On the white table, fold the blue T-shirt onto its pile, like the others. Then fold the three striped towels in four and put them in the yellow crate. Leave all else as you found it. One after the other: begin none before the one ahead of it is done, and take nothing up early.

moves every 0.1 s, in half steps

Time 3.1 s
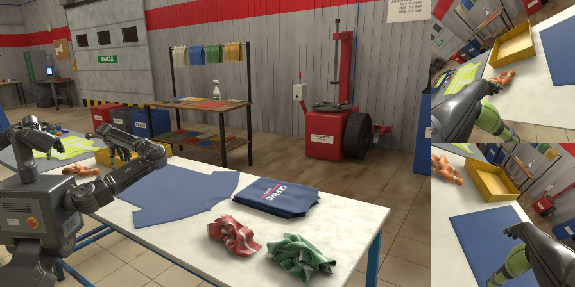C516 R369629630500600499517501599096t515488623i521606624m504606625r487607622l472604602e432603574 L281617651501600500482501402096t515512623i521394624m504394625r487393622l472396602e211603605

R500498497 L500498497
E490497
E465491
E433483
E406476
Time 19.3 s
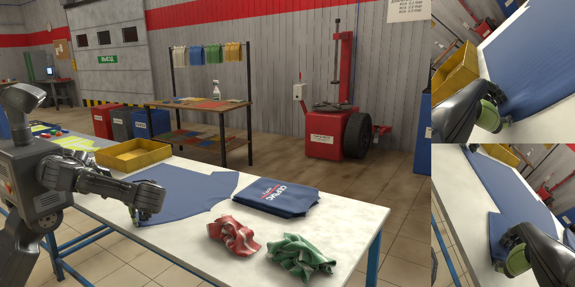C516 R406673560501600501518499598034t515522624i521571625m504570625r488569622l473571609e445604475 L336672665500600501435501424032t515477625i521430625m504430625r488431622l473429609e248597634

Rt500504500i500495500m500495500r500495500l500495500 Lt500495500i500505500m500505500r500505500l500505500
Rt500504500i500495500m500495500r500494500l500495500 Lt500495500i500505500m500505500r500505500l500505500
Rt500504500i500495500m500495500r500494500l500495500 Lt500495500i500505500m500504500r500505500l500505500
Rt500504500i500495500m500495500r500494500l500495500 Lt500495499i500505500m500504500r500505500l500505500
Rt500504500i500494500m500495500r500494500l500495500 Lt500495499i500505500m500504500r500505500l500505500
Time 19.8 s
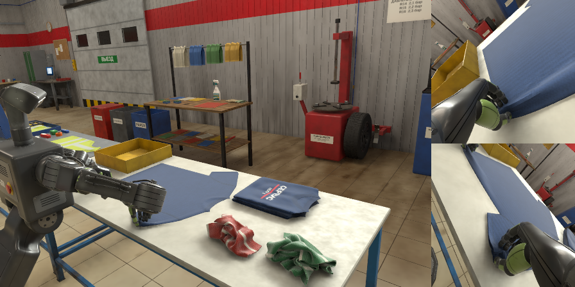C516 R406673560501600501518499598021t515527624i521564626m504563626r488560622l472563609e445604475 L336672665500600500435501424017t515469624i521437625m504437625r488439622l473437609e248596634

Rt500505500i500494500m500495500r500494500l500495500 Lt500495500i500505500m500504500r500505500l500505500
Rt500505500i500494500m500494500r500494500l500495500 Li500505500m500504500r500505500l500505500
Rt500505500i500494500m500494500r500494500l500495500 Lt500496500i500505500m500504500r500506500l500505500
Rt500505500i500494500m500494500r500494500l500495500 Lt500495500i500505500m500504500r500506500l500505500
Rt500505500i500493500m500494500r500494499l500495500 Lt500495500i500505500m500504500r500506500l500505500
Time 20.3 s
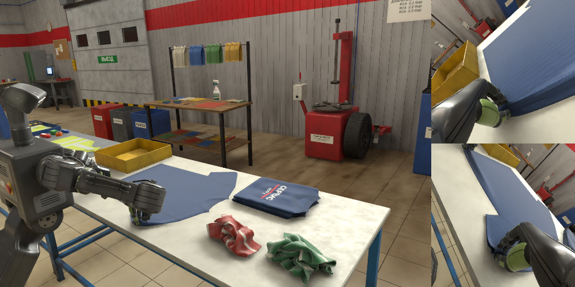C516 R406673561501600501518499598006t515534625i521556626m504555626r488551622l472555609e445604475 L336671665500600500435501424006t515464625i521444626m504444625r488448622l472445609e248596634

Rt500505500i500493499m500494499r500495499l500495500 Lt500494500i500506500m500504501r500506500l500505500
Rt500506500i500492498m500494499l500495500 Lt500493499i500506499m500505500l500505500
Rt500506499m500494499r500499500 Lt500491499i500508498m500505500
Rt500506499i500498499 Lt500495499i500503499m500506500
Rt501514496i499492497m500496498 Lt500493498i500504499m500502499
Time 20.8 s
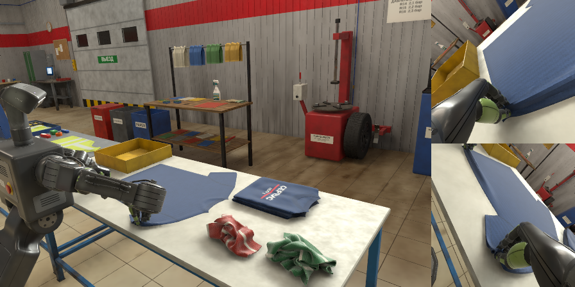C516 R406673560500600501518499598000t515537625i521552626m504550626r487547621l472549609e445604475 L336671665500600501435501424002t515464626i521447626m504448627r488452622l472451609e248596634

Rt503527489i498484494m501493496 Lt501478492i499512496m500505497
Rt505538480i497478490m501490494 Lt503465484i498519492m501508495
Rt505538480i498477489m501489494 Lt505458478i497523489m501511494
hold
Rt505538480
Ri497477489m503490495
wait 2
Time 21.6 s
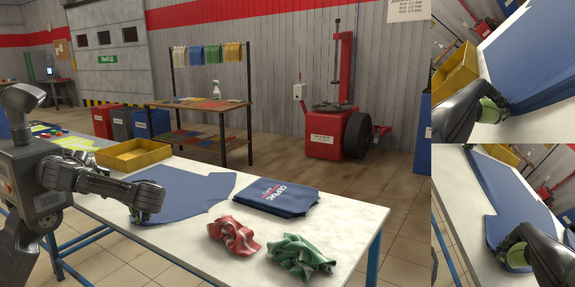C516 R406673560500600500518499598000t515539625i521552626m502548625r487547621l472549609e445604475 L335671665500600500435500424000t516462626i521448626m505448626r488453622l472451609e248596634

R504488501t505539480 L499496502
R508464507 L502484505
R510444512 L505472508
R512438513i497475488 L505468508
R515442516500502500500 L506470506497500501500
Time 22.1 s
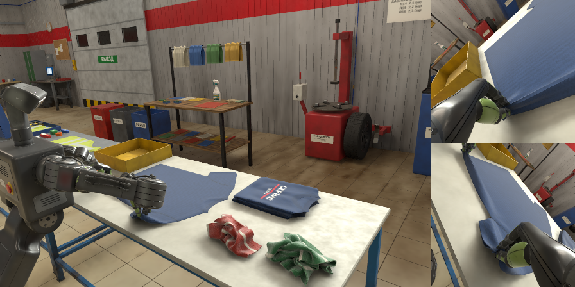C516 R409663563500600500518500598000t515540625i521552626m502548625r487547621l472549609e446599475 L337667667500600500435500424000t516462626i521448626m505448626r488453622l472451609e249595634

R520450522500504500500e508470513 L507476509497500503500
R525454526500506500500e507476515 L509480510494500504500
R526456528500508500500e507482517 L509482510494500506500
R526456528500508500500e507482517 L509480510494500506500
R527454527500506500500e505482515 L507480509494500506500
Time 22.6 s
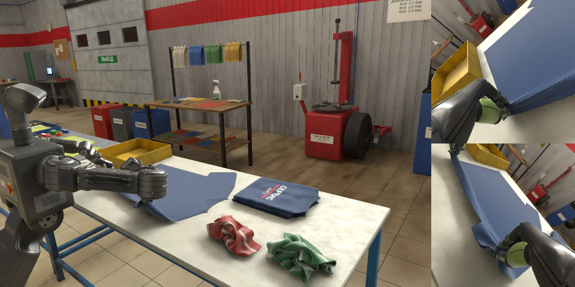C516 R415651570500600500524500597000t515540625i522552626m502548625r487547621l472549609e447593479 L339662670495600494436493424000t516462626i521448626m505448626r488453622l472451609e252594636

R527454527500506500500e505482515 L507480509494500506500
R526456528502506501500e503482520 L507482509494500506500
R527460531500510500500e506480525 L509482512494500506500
R531468532500512500500 L510486512493500508500e528488512
R532472535501512498500 L510486512493500508500e530490511
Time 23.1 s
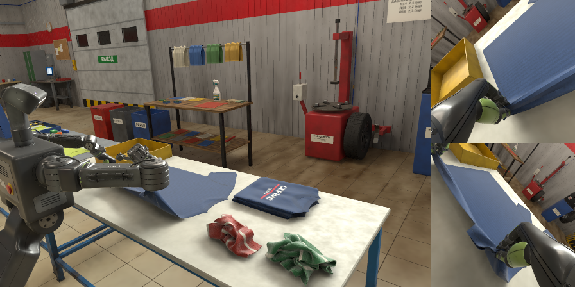C516 R423640579500600500532501595000t515540625i522552626m502547625r487547621l472549609e448588485 L341658672489599487436483425000t516462626i521448626m505447626r488453622l472451609e258591638

R533472537501514498500e503492533 L512484513491500507500e530492511
R533472537500514500500 L510490512491500507500
R530474534500514500500 L510488512493500508500
R531468537503514499500 L512482513493500508500
R532472535503514499500 L512486513491500507500
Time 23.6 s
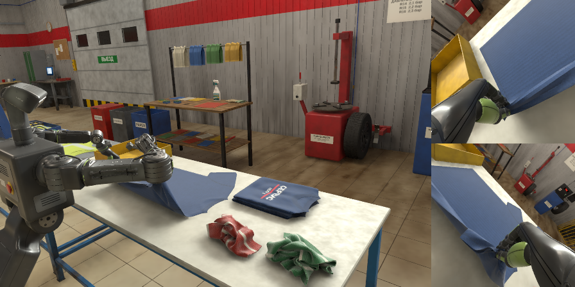C516 R432633590500600500544500590000t515540625i522552626m502547625r487547621l472549609e449586494 L344654676482596479438473427000t516462626i521448626m505447626r488453622l472451609e266590641

R534484536501514498500 L510492512491500507500
R533502537500514500500 L510496512491500507500
R533512537500514500500 L512500515490500509500
R532514535501514498500e495502537 L512502515490500509500
R532514535501514498500e495502538 L512502513490500509500
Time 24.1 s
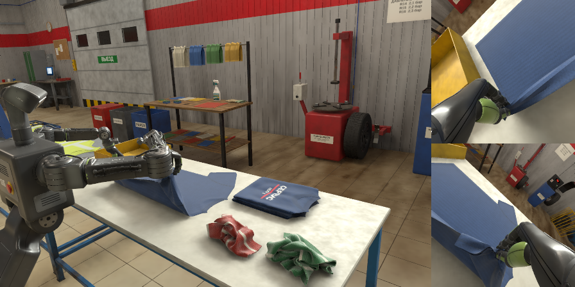C516 R441634600500600499555500583000t515540625i522552626m502547625r487547621l472549609e448586504 L347654680475592470440461430000t516462626i521448626m505447626r488453622l472451609e277590643

R534514536503514499500e493504536 L510500512490500509500
R531514537502514501500 L510500512490500509500
R531514537500512500500 L510500512492500510500
R530520534501512498500 L511504510493500508500
R529532532501510498500 L508510507491500507500
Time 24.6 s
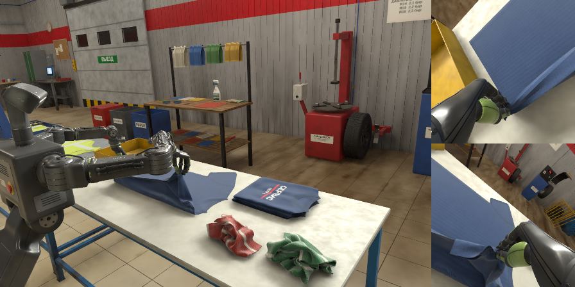C516 R450639611500600500565500576000t515540625i522552626m502547625r487547621l472549609e446588515 L350655683467586462444450434000t516462626i521448626m505447626r488453622l472451609e289591643

R528538529501508498500 L504512506491500507500
R527538527502508501500 L504512506493500508500
R528538529502508501500 L504512506492500510500
R528538529501508498500 L505514504490500509500
R525540526501508498500 L503516503491500507500
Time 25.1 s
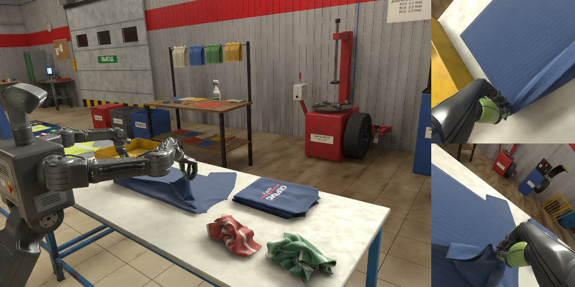C516 R458650620500600500571500571000t515540625i522552626m502547625r487547621l472549609e442594524 L352659685461580454449439439000t516462626i521448626m505447626r488453622l472451609e303594641

R520544522501506498500 L502518501494500506500
R519546519501506498500e480522533 L500518500496500505500
R517548519500508500500e476524538 L499518497495500507500
R512532513e481518529 L498512495496500505500
R505514504e490508516
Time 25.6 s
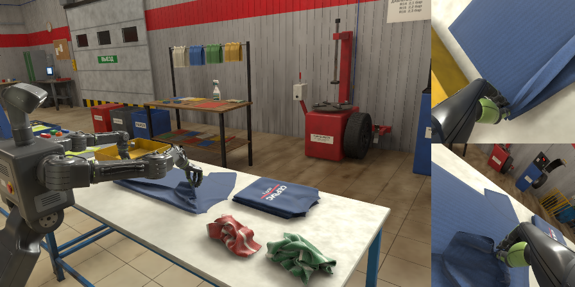C516 R463663626499600499575501566000t515540625i522552626m502547625r487547621l472549609e437599533 L353664685457574449452433443000t516462626i521448626m505447626r488453622l472451609e320599635

hold
L494496494
L494496494500500500500e513502494
hold
hold
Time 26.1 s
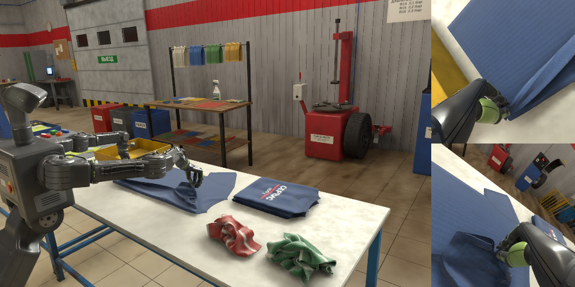C516 R463663626500600500575500566000t515540625i522552626m502547625r487547621l472549609e437599533 L352664685457574449452433443000t516462626i521448626m505447626r488453622l472451609e322599634

hold
hold
hold
hold
R499496497
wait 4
E508502
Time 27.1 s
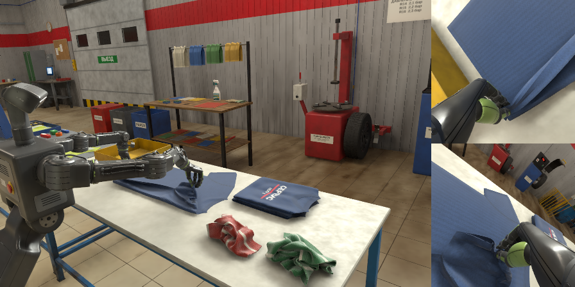C516 R463663626500600500575500566000t515540625i522552626m502547625r487547621l472549609e437599533 L352664685457574449452433443000t516462626i521448626m505447626r488453622l472451609e322599634

E532507
E564513
E590518
E598519
E585517
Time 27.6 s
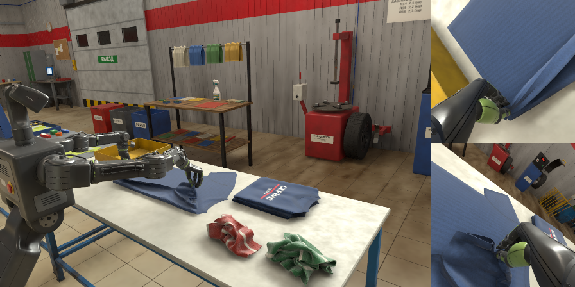C516 R463663626500600500575500566000t515540625i522552626m502547625r487547621l472549609e437599533 L352664685457574449452433443000t516462626i521448626m505447626r488453622l472451609e322599634

E555511
hold
hold
hold
hold
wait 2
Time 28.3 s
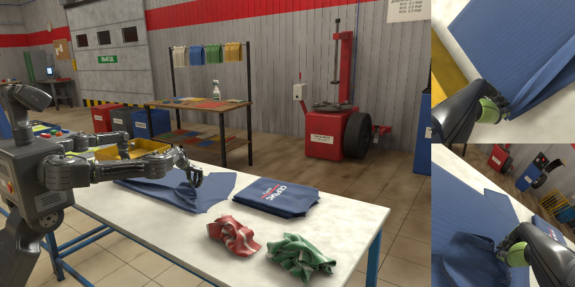C516 R463663626500600500575500566000t515540625i522552626m502547625r487547621l472549609e437599533 L352664685457574449452433443000t516462626i521448626m505447626r488453622l472451609e322599634

R502502506 L496498493
R509504513 L495500491e491502508
R510506518 L494502492e479502510
R510506518 L492502491
R510506518502500499500 L494500490
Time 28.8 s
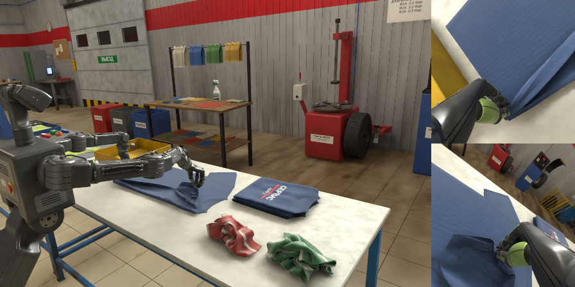C516 R465665630499600499575501566000t515540625i522552626m502547625r487547621l472549609e434601538 L352665685456574449452433443000t516462626i521448626m505447626r488453622l472451609e317599636

R510504515 L494500492
R506502508 L496498493
hold
L498496494
R499498496
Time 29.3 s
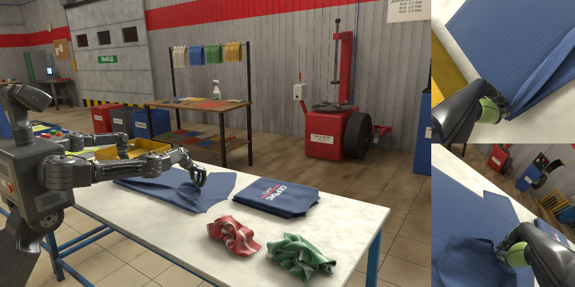C516 R467666632500600500575500566000t515540625i522552626m502547625r487547621l472549609e431602541 L351666685457574449452433443000t516462626i521448626m505447626r488453622l472451609e315599637

hold
hold
R499498496
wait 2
R499498496
hold
Rt504536481i497477489m503492495r500501500l500501500 Lt504461480i498521490m500510494r500499500l500499500
Rt502519491i499493497m501503499r499509502l498508502 Lt502478490i499505497m500499498r499492501l498492502
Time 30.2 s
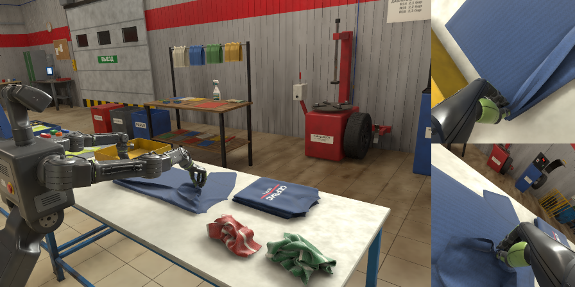C516 R467666632500600500575500566000t516540625i522553626m506549626r487548621l472550609e431602541 L351666685457574449452433443000t515462625i520447626m504447626r488452622l472450609e315599637

Rt500490499i499513500m500520501r499521502l498523502 Lt500507498i500486500m500485500r499476501l498477502
Rt499473500i499527500m498528500r499528500l501529500 Lt500524500i500478500m500475501r499474500l501470500
Rt500470501i499524499r501520499 Lt500529500i500480499m500478499r501482499
Rt500482500i500515498m500514499r501509499l502510498 Lt500519500i500485499m500488499r501491499l502490498
Rt500495500i500504499m500505500r501506499l501504499 Li500493499r501494499l501497499
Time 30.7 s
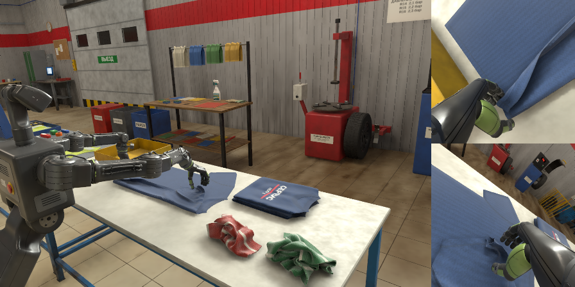C516 R467666632500600500575500566050t515514624i521579625m504579625r487576622l472580610e431602541 L351666685457574449452433443050t515486624i521422625m504420625r487424622l472419610e315599637

Rm500502500 Lt500501500
Rr500503500
hold
Li500501500
hold
L498496494
R500494497 L498492494
R502490499 L498488494
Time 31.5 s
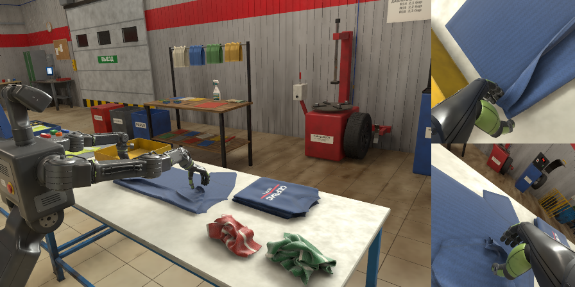C516 R467666632500600500575500566050t515514625i521579625m504579625r487580622l473582609e431602541 L351665685457574449452433443051t515486624i521421625m504420625r488420621l473419609e315599637

R501490502 L498488494
R501490502 L498488494
R501490502 L496486495
R500488500 L496484495
R502486499 L498484494
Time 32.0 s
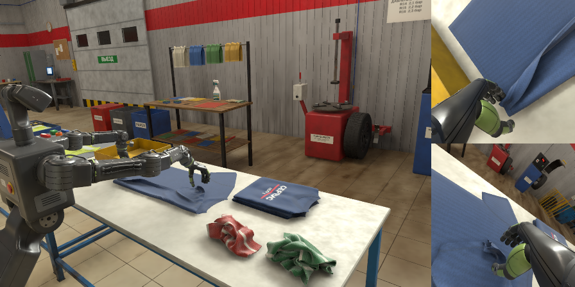C516 R468664633500600500575500566050t515514625i521579625m504579625r487580622l473582609e430601543 L351662685457574449452433443051t515486624i521421625m504420625r488420621l473419609e313597638

R502484499 L498486494
R500484497 L498486494
R499482498 L498486494
R499480496 L499486496
R497482497 L499486496
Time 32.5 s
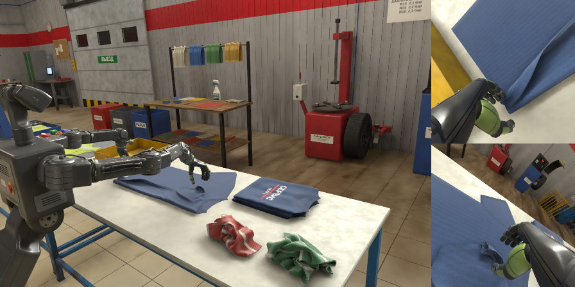C516 R468659634500600500575500566050t515514625i521579625m504579625r487580622l473582609e430599543 L351659685457574449452433443051t515486624i521421625m504420625r488420621l473419609e311596639

R499488496
hold
hold
hold
hold
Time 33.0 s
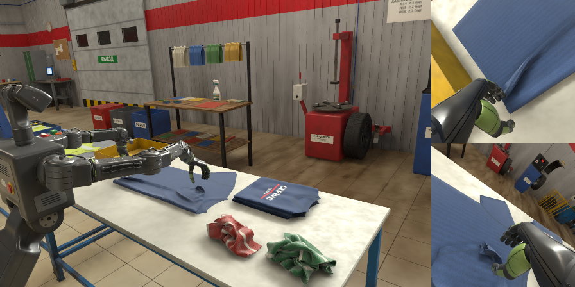C516 R468659634500600500575500566050t515514625i521579625m504579625r487580622l473582609e431598542 L351659685457574449452433443051t515486624i521421625m504420625r488420621l473419609e311595639

L498498494
L497498490
hold
hold
hold
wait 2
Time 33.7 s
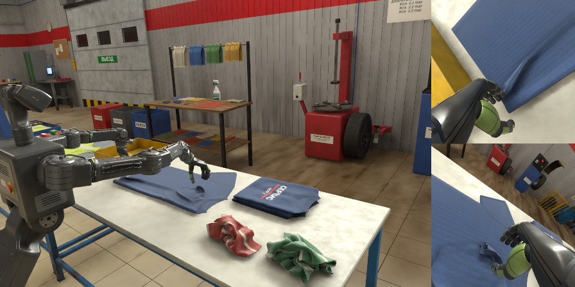C516 R468659634500600500575500566050t515514625i521579625m504579625r487580622l473582609e431598542 L351659684457574449452433443051t515486624i521421625m504420625r488420621l473419609e310595639

hold
R488498486497498503500 L493494485505500496500
R479498476495496507500 L487490472509500492500
R474494470494496508500 L483488465511500491500
R472494466492494509500 L485488460511500488500e421484509
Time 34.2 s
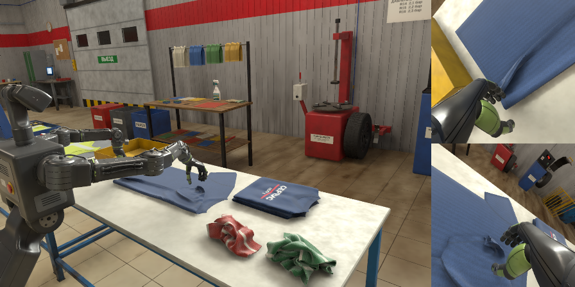C516 R464658629496600496573506568050t515514625i521579625m504579625r487580622l473582609e434598538 L349657679461580455448440439051t515486624i521421625m504420625r488420621l473419609e295593643

R472498466491494508500 L486490459512500487500e426484505
R472500466491494508500e513492478 L486490459512500487500
R474506470494496508500 L490496467512500490500
R485516479497498505500 L497510484511500491500
R490534485 L503526497509500492500
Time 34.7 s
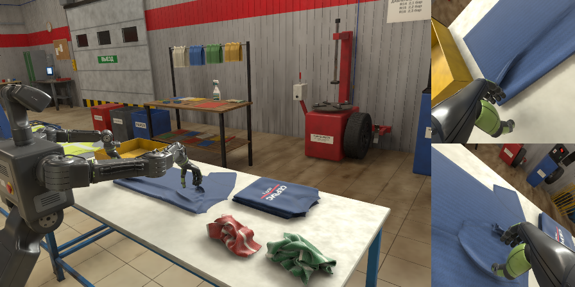C516 R457661622490599490569514571050t515514625i521579625m504579625r487580622l473582609e438597532 L347659673470588465443453433051t515486624i521421625m504420625r488420621l473419609e278591643

R494536490 L505530503508500494500
R498530494502500499500 L509524508506500492500
R505520503505500496500 L514518514508500491500
R512514511505500496500 L518512519509500492500
R515512511505500496500 L520510520509500492500
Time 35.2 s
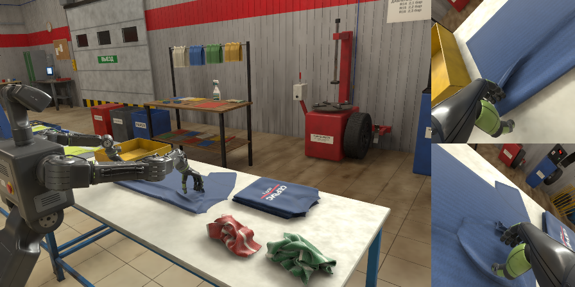C516 R459668623492599492570511571050t515514625i521579625m504579625r487580622l473582609e437602533 L351665677476593471440463429051t515486624i521421625m504420625r488420621l473419609e279594643

R519508513505500493500 L521508522509500492500
R524504516508500491500 L524504525509500495500
R527502522511500491500 L526502528508500494500
R531502521511500491500 L526502528508500494500
R530502519509500492500 L525500529508500494500
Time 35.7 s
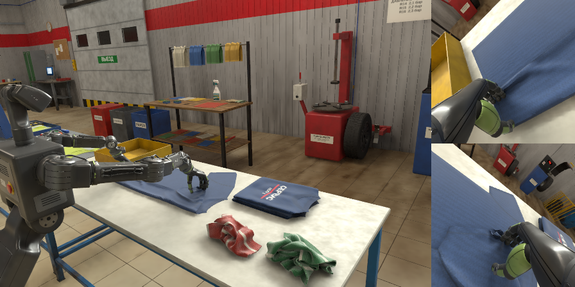C516 R466670629500600500570501571050t515514625i521579625m504579625r487580622l473582609e434604537 L358667685482596478438471427051t515486624i521421625m504420625r488420621l473419609e284596643

R528502521509500489500 L526500528508500494500
R528500521509500489500 L526500528508500494500
R529500522511500491500 L526500528508500494500
R523494517508500494500 L521496524509500495500e527500498
R511482507505500496500 L513484515510500494500
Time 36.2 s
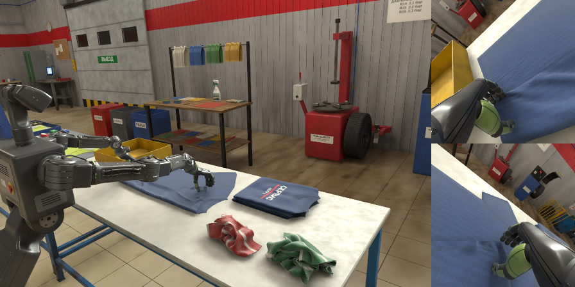C516 R474671636507600507570490571050t515514625i521579625m504579625r487580622l473582609e428606543 L365667693487598485437480425051t515486624i521421625m504420625r488420621l473419609e291598643

R503470500 L509470508509500492500
R500466497 L507466505509500492500
R500466497 L510470505508500494500
R502466499e501480507 L509470508508500494500
R502472499 L507474505508500494500
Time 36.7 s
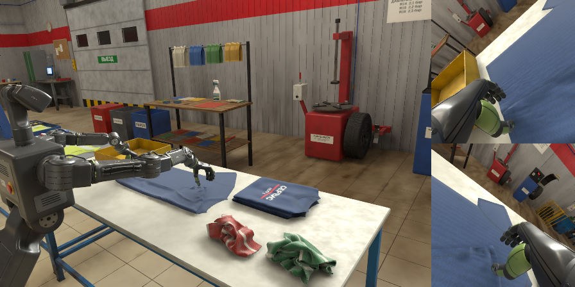C516 R475662636507599508570489571050t515514625i521579625m504579625r487580622l473582609e430602543 L367659696494600492435490424051t515486624i521421625m504420625r488420621l473419609e289595643

L501486502
hold
hold
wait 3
L502498499
hold
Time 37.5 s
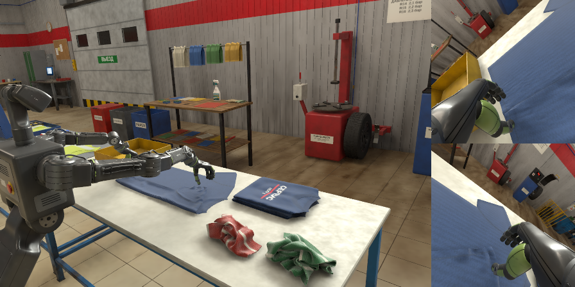C516 R475662636507599508570489571050t515514625i521579625m504579625r487580622l473582609e430601543 L367659697494600493435491424051t515486624i521421625m504420625r488420621l473419609e289595643

hold
hold
R484468472495496504500 L489468475503500497500
R469440445491492508500 L480440452508500494500
R465424430491492508500 L474424441509500492500
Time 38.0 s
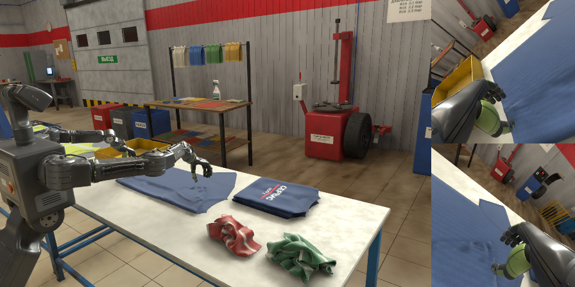C516 R471654629504600504567495574050t515514625i521579625m504579625r487580622l473582609e436597535 L365651691497600497435496424051t515486624i521421625m504420625r488420621l473419609e282592643

R462426430491492511500 L475428440508500494500
R457440431494494508500e534464435 L482444439505500496500e459474495
R450458429e531468432 L490460435
R448468426e524480432 L493468433
R447466425e520484433 L491470431
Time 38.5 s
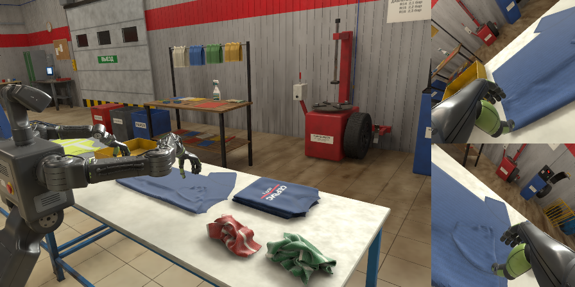C516 R458640611501600501565499576050t515514625i521579625m504579625r487580622l473582609e446589515 L361638674500600501435501424051t515486624i521421625m504420625r488420621l473419609e269586642

R448460426498500501500 L493464430
R445470423 L489472428
R446462427 L491464431
R448464426 L491468431
R448464426 L493468433
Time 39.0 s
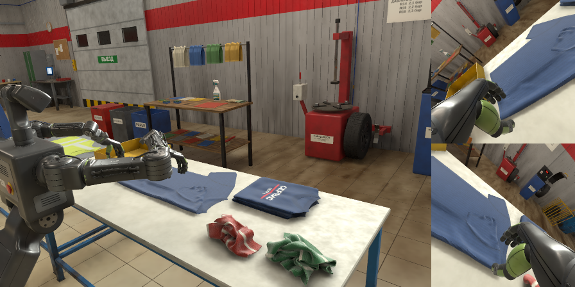C516 R444631591501600500565499576050t515514625i521579625m504579625r487580622l473582609e449585498 L359630655500600501435501424051t515486624i521421625m504420625r488420621l473419609e266583641

R448464426e500482448 L493468433
R445464426e499482449 L491468431
R448466429e497484453 L491470434
R466478453 L494480455
R487492482 L497492484
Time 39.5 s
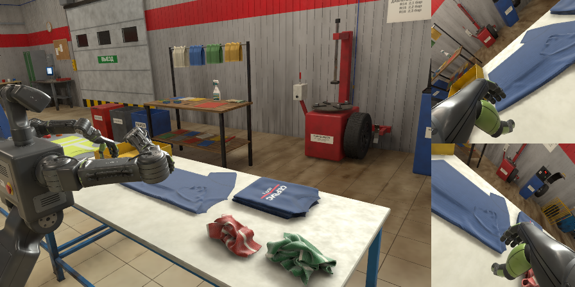C516 R433623575501600500565499576050t515514625i521579625m504579625r487580622l473582609e448582485 L357623640500600501435501424051t515486624i521421625m504420625r488420621l473419609e266580641

hold
hold
hold
hold
R497496497
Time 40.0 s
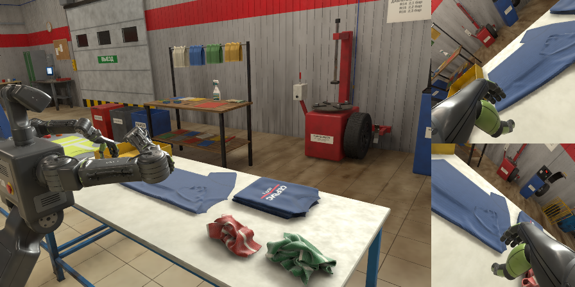C516 R433623575500600500565500576050t515514625i521579625m504579625r487580622l473582609e448582485 L357623640500600500435500424051t515486624i521421625m504420625r488420621l473419609e266580641

R497494497
R497496500 L497498500
hold
hold
hold
E493499
